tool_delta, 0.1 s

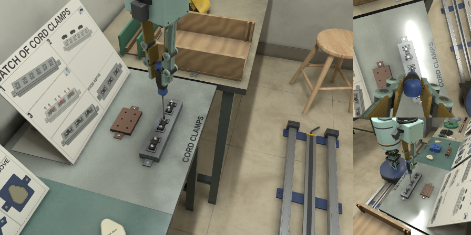R -40 515 666, 1 100 0, 76 -1 -64, 32. Camera 726, 0 71 70, 100 0 0

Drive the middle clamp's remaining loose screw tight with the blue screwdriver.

R501499505500499542468
